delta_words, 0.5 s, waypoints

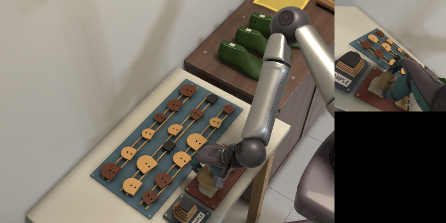R 49 1152 669, -2 100 1, -79 -2 62, 54, tips 15 12 125, 24 81 125, 6 81 125, -10 42 56, -22 42 51. Base. Camera 1211, -5 78 62, 100 6 0

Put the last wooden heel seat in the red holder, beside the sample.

R right 2 down 19 near 11 tipaway 0 close 15t501518498i499491499m500491498r500499500l500500500
